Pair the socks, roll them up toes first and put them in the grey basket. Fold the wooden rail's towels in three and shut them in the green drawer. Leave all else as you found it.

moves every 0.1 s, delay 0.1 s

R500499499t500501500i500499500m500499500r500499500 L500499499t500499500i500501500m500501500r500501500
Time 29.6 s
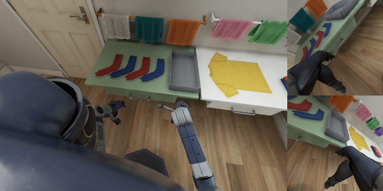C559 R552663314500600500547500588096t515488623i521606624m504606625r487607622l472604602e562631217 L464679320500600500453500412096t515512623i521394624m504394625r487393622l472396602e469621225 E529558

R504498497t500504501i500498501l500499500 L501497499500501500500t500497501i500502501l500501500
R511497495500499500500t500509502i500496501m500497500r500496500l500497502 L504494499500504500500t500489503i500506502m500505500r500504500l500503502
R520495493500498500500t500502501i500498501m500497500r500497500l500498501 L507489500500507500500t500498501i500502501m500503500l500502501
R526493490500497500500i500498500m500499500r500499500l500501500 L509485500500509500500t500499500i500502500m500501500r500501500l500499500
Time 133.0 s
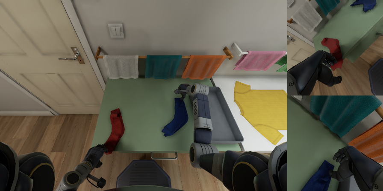C556 R569670364500600500494500600037t515521624i521573625m504573625r487573622l472576609e563629262 L448683266501600504479504402051t515486625i521420626m504420626r487419621l473418610e467598176 E500555

L500501498508500498500t500503500i500498500m500498500r500498500l500498500
L499504497511500497500t500505500i500496500m500496500r500496500l500497500e489494493
L499507496513500497500l500497500e505499500
L499508496515500497500r500498500e517505507
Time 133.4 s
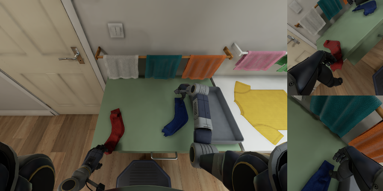C556 R569670364500600500494500600037t515521624i521573625m504573625r487573622l472576609e563628262 L448684266504599517479517404058t514490625i521416626m504416626r487416621l473415610e463596174 E500555

L499508498516500497500i500499500m500499500e522511512
L499508499516500497500r500499500e519515515
L499507499516500497500i500499500m500501500r500501500l500502500e510514513
L499506499516500496500t501495500i500502500m500502500e504515513
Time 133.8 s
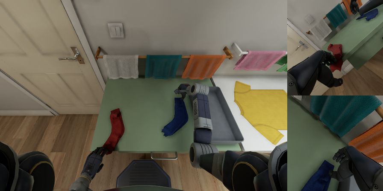C556 R569670364500600500494500600037t515521624i521573625m504573625r487573622l472576609e563629262 L448687266509590542481543412061t514491625i521415626m504415626r487415621l473413610e471601180 E500555

L499506499516500496500t501498500i500501500m500504500r500503500e502517515
L500506500515500497500t500497500i500503500r500503500l500502499e500518516
L500506501515500497500t500496499m500502499r500505500l500504500e496518516
L500505502514500496500t501484498i499508499m500504499
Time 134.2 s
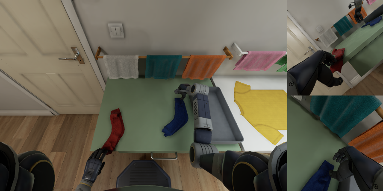C556 R569670364500600500494500600037t515521624i521573625m504573625r487573622l472576609e563629262 L448690267513577562484564425054t515487625i521418626m504419625r487418621l473417609e471609187 E500555

L501504502513501497500t500497500i500504500m500503500r500503500l500503500
L501503501510501498500t499500500i500501499m500501500
L500502500507500498500t499505500i501500500m500501500r500501500
L500501500504500499500t500502500i500501500
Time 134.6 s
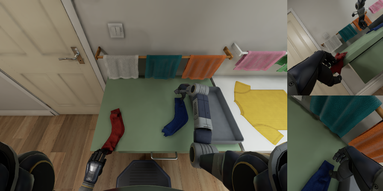C556 R569670364500600500494500600037t515521624i521573625m504573625r487573622l472576609e563629262 L449690268516566573485575435046t515482624i521421625m504422625r487421622l473420609e469614192 E500555

hold
hold
hold
L500500499502500499500r500501500l500501500
L500500500504500498500r500503500l500503500
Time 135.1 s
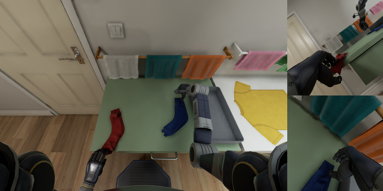C556 R569670364500600500494500600037t515521624i521573625m504573625r487573622l472576609e563629262 L448690269516564575486576437046t515484624i521423625m504422625r487421622l473420609e468616193 E500555

L500500502507500498500t500495500i500503500m500501500r500506500l500506500
L500501503509500498500t500497500m500503500r500503500l500502500
L500501503510500498500t500495500m500501500r500504500l500503500
L500501503510500498500t501489498i500506499m500503499r500504500l500503500
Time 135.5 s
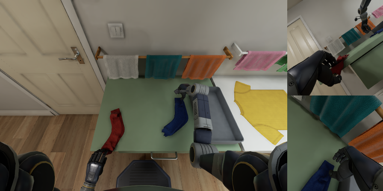C556 R569670364500600500494500600037t515521624i521573625m504573625r487573622l472576609e563629262 L449690270518555582488584447041t515481624i521425625m504424625r487426622l473424609e465621199 E500555

L500500502511500497500t500499500i500501500m500500501r500503500l500503500
L500500501510500497500t500494499i500505499m500503500r500503500l500504500
Lt499503501i500501500r500499500l500501500
L500499499t500498500m500501500r500502500l500502500
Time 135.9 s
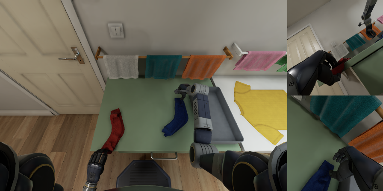C556 R569670364500600500494500600037t515521624i521573625m504573625r487573622l472576609e563629262 L449690271519542589492591459034t515476624i521428625m504425625r487430622l473428609e461625206 E500555

L500498499t501487497i500506499m500503499r500502500l500502500
L500498499499500500500t500497500i500503500m500504500r500504500l500504500
L500498499498500500500i500503501r500503500l500503500
L500498499498500501500t499502502i500501501m500504501r500505500l500504500
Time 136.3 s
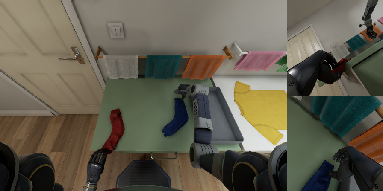C556 R569670363500600500494500600037t515521624i521573625m504573625r487573622l472576609e563629261 L449689271519542589492591459022t516469623i521433625m504430625r487433622l472431609e461624205 E500555

Li500504500m500504500
L500499499499500500500t500497500i500505500m500505500r500505500l500505500
L500498499498500500500t500496500i500505500m500505500
Lt500496500i500504500m500505500r500505500l500505500
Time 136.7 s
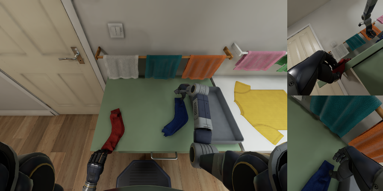C556 R569670363500600500494500600037t515521624i521573625m504573625r487573622l472576609e563629261 L449689271519545587491589456018t515469624i521437625m504435625r487438622l472436609e463623203 E500555

L500498498498500500500i500504500m500505500r500503500
L499498498498500500500t500496500i500505500m500505500r500504500l500504500
L499499499498500501500t500496500m500505500
L500499499497500501500t500496499i500502499m500501500r500505500l500504500
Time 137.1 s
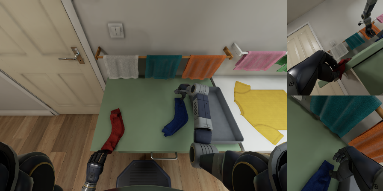C556 R569670364500600500494500600037t515521624i521573625m504573625r487573622l472576609e563629261 L449688271519547586491588454007t515465624i521443626m504441625r487443622l472441609e464622201 E500555

L500499498t501485495i499508497m500504498r500505500l500505500e501495492
L500499498499500500500t500496500i500504500m500505500r500505500l500506500
Lt500500501i500502501m500504500r500505500l501506500
Lt500501502i500503501m500503501r500505500l501505500
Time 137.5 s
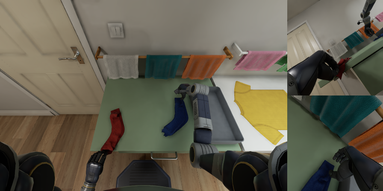C556 R569670364500600500494500600037t515521624i521573625m504573625r487573622l472576609e563629262 L449688271519550584490586451000t515458623i521446625m504446625r487448622l472447610e464620199 E500555

Lt500497501i500505500m500504501r500504500
Lt500496500i500506499m500505500
Lt500494499i500506498m500505499
Lt501488496i499508497
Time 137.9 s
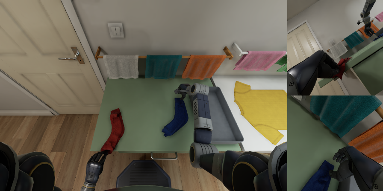C556 R569670364500600500494500600037t515521624i521573625m504573625r487573622l472576609e563629262 L449688271519550584490587451000t515459625i521449626m504451626r487453622l473451609e464620199 E500555

Lt503475489i498515494m501506497
Lt505464480i497521490m501509495
Lt506464480i498522489m501509494
Li498522489
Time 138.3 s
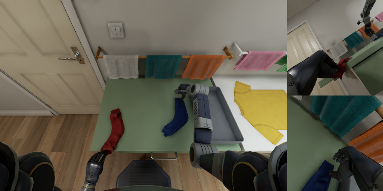C556 R569670364500600500494500600037t515521624i521573625m504573625r487573622l472576609e563629262 L449688271519550584490587451000t513454623i521450626m503451625r487453622l473451609e464620199 E500555

Lt507468482
hold
hold
Lt507471483
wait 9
L499498499498500501500i496519490
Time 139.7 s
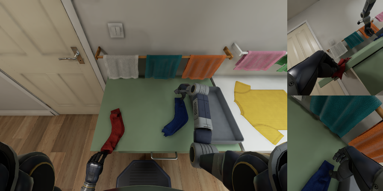C556 R569670364500600500494500600037t515521624i521573625m504573625r487573622l472576609e563629262 L449688271519550584490587451000t513450622i522452625m502451625r487453622l473451609e464620199 E500555

L499497498497500501500t506478488i497515493m502507496r500499500l500499500
L500497497497500501500t504496497i499502499m501499499r500493500l499495500
L500497497496500501500t502507501i499497500m501497500l500495500
L500497498495500501500t502518502i500488500m501489500r500489500l499487501
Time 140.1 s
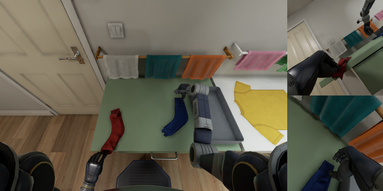C556 R569670364500600500494500600037t515521624i521573625m504573625r487573622l472576609e563629262 L448687270518553583489585448000t513450622i522451625m502450625r487451622l473449609e466619197 E500555

L500497498494501502500t502510503i500496500m500496501r500496500l500495500
L499497498494501502500t502515502i500490500m501491500r500492500l500492499
L499498499495500501500t500505500i499496500m501496500r500496500
L500499500496499501500t500512500i499489500m501488500r500491500l501491500
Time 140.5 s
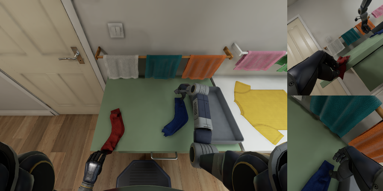C556 R569670364500600500494500600037t515521624i521573625m504573625r487573622l472576609e563629262 L448686269517562577486579440010t515466625i522441625m503441625r487440622l472439609e469614192 E500555

L500500501496500501500t500503500i499497500m500497501r500497500l500497500
L500501502496500501500t500509500i500491500m500491500r500490500l500490500
L501502502496500501500t500503500i500497500m500498500r500496500l500496500
L501503501496500501500t500510500i500490500m500490500r500489500l500489500
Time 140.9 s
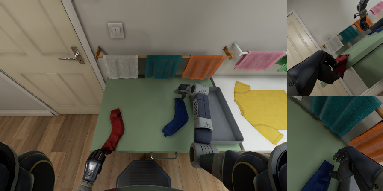C556 R569670364500600500494500600037t515521624i521573625m504573625r487573622l472576609e563629262 L448687270516567573485574435027t515474624i521432626m504432625r487432622l472430609e470613191 E500555

L500504500497500501500t500502500i500498500m500498500r500498500l500498500
L500506499t500509500i500492500m500491500r500492500l500491500
L500508498t500503500i500498500m500498500r500498500l500498500
L499508498500500500500t500507500i500493500m500493500r500493500l500493500
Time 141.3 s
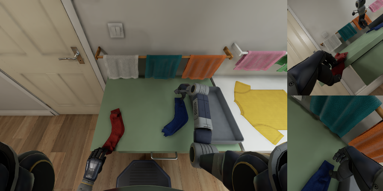C556 R569670364500600500494500600037t515521624i521573625m504573625r487573622l472576609e563629262 L449689271515570570485572432038t515480624i521427626m504427625r487426622l472424609e470613191 E500555

L499507498
hold
L500501499
hold
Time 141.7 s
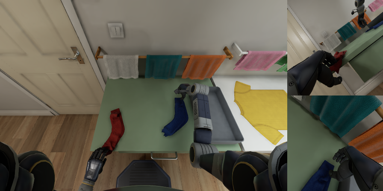C556 R569670364500600500494500600037t515521624i521573625m504573625r487573622l472576609e563629262 L448692270515570570485572432051t515486624i521420626m504420625r487419622l472417609e469615192 E500555

hold
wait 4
L498500499502500500500t500501500i500499500m501499500r500499500
L496501499504500499500t500503500i500498500m501498500r500498500l500498500
L494502498506500498500
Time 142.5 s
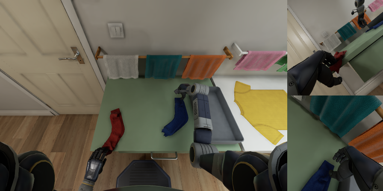C556 R569670364500600500494500600037t515521624i521573625m504573625r487573622l472576609e563629262 L448692270515568572485573434053t515487624i521419626m504419625r487419622l472417609e468616194 E500555

L493503498508500498500t501503500i500497500m500497500r500497500l500497500
L493502499510500498500m499498500
L494502499510500497500e484512515
L497502499510500497500t500501500e483511516
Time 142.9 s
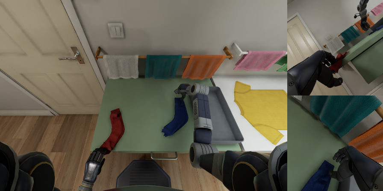C556 R569670364500600500494500600037t515521624i521573625m504573625r487573622l472576609e563629262 L445692270517558580487582444059t515490624i521416626m504416625r487416622l472413609e463621200 E500555

L499502500510500498500t500499500r500502500l501503500
L500501502510500498500t500499500i500501500m500501500r500501500l501501500
L500501503510500498500i500499500m500501500r500502500l500502500
L501501504509500498500t500495500i500502500m500502500l500500499
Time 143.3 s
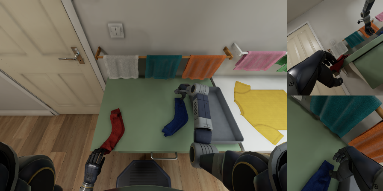C556 R569670364500600500494500600037t515521624i521573625m504573625r487573622l472576609e563629262 L445693271519544588490590457058t515490624i521416626m504416625r487417622l473415609e455627209 E500555

L501501504508500498500t500499500
L501501503507500498500t500495500i500503500r500501500l500501500
L502500502505500499500t499500500i500500499r500502500e478504517
L501500500t500494500i500502500m500502500r500505500l500505500
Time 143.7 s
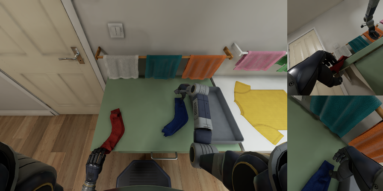C556 R569670363500600500494500600037t515521624i521573625m504573625r487573622l472576609e563629261 L445692273520532592493595468053t515486625i521418626m504418625r487418622l473416609e446630218 E500555

Lt500502500i500501500m500501500r501500500l500500501
Lt500502500m500501500r500499500l500499500
hold
hold
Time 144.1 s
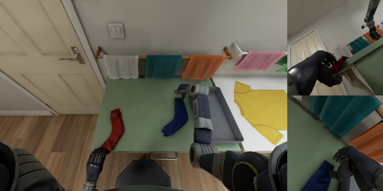C556 R569670363500600500494500600037t515521624i521573625m504573625r487573622l472576609e563629261 L445693273520532593493595469052t515486625i521419625m504419625r488419622l472417610e446630219 E500555

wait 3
Lt500499500i500501500m500501500r500501500l500501500
L500498500t500497500i500503500m500503500r500503500l500503500
L500497501499501500500t500494500m500502500r500506500l500506500
L500497500t500497500i500503500m500503500r500503500l500503500
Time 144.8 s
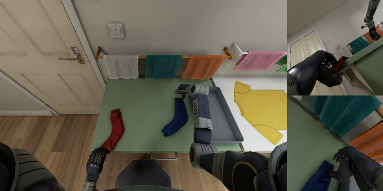C556 R569670363500600500494500600037t515521624i521573625m504573625r487573622l472576609e563629261 L445692273520532593493595469051t515486625i521420625m504420625r487420622l472418609e446630218 E500555

L500496499499500500500t500494499i500503499r500505500l500505500
L500496500499500500500t501486498i500508499m500505499r500505500l500504500
L500496500499500500500t500500499i500501500m500502500r500504500
L500497500499500500500t500492499i500505500m500504499r500504500l500503500
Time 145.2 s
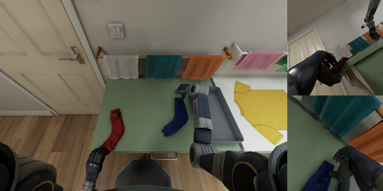C556 R569670363500600500494500600037t515521624i521573625m504573625r487573622l472576609e563629261 L445691274521534592493594467034t516475623i521427625m504425625r487427622l472425609e451628213 E500555

L500497499499500500500t499502501i500501501m500503500r500502500
L500497499t500499501i500504500m500505500r500504500l500504500
L500497499499500500500t500500501i500504500
L499497498t500497500i500505500m500504500r500504500l500505500
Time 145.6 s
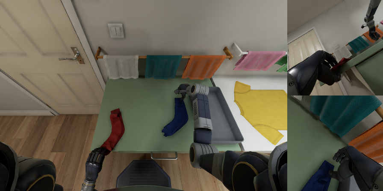C556 R569670363500600500494500600037t515521624i521573625m504573625r487573622l472576609e563629261 L445690274521535591493594466032t515475624i521429625m504428625r487430622l472428609e453627211 E500555

L499497498t500496500i500504500m500504500l500503500
L500498498499500500500t500496500i500504500m500504500r500504500l500504500
L500498498t500496500i500504500m500504500
L499498498499500501500t500496500i500504500m500504500r500505500l500505500
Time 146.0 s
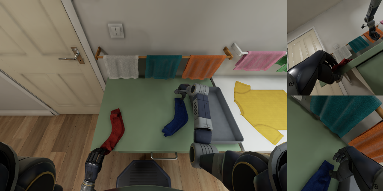C556 R569670363500600500494500600037t515521624i521573625m504573625r487573622l472576609e563629261 L445689273521537591493593464023t515472624i521435625m504433625r487434622l472433609e455626208 E500555

L499498498499500501500t500496500i500504500m500504500
L500498498498500501500t500496500i500505500m500504500r500505500l500505500
L500498498496500501500t500496500m500504500
L500498498495500501500t500496500i500505500m500505500r500504500l501504500
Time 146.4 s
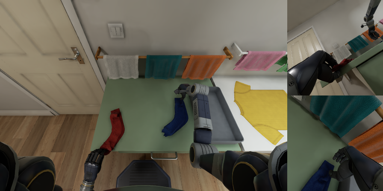C556 R569670363500600500494500600037t515521624i521573625m504573625r487573622l472576609e563629261 L445688273520539590491592462013t515467624i521440625m504438625r487440622l472438609e456625206 E500555

L501498497496500501500t500496500m500505500
L501498497496500501500t500493498i500504499m500502500r500505500l500505500
L500498498t502479492i499511496m500505498r500505500l500505500
L500499499498500500500t504469484i499517492m501508496r500505500
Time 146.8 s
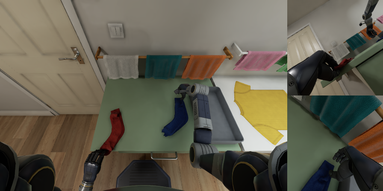C556 R569670363500600500494500600037t515521624i521573625m504573625r487573622l472576609e563629261 L445688272520546587490589455003t515462624i521445625m504443625r487444622l473442609e459622201 E500555

Lt504469484i499518492m501508496
L500499499l500501500
Lm500507497l500501500
Li491515493r500501500l500502500
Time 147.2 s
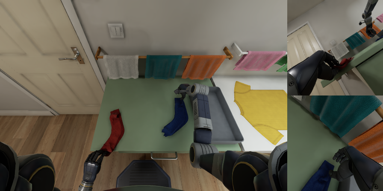C556 R569670364500600500494500600037t515521624i521573625m504573625r487573622l472576609e563629261 L445688272520547586490588454000t516454622i529448624m505445624r487449622l472446609e460622200 E500555

Lt504474485m500509496
L500500499t505474485i493517492
Li499520491m501512494
hold
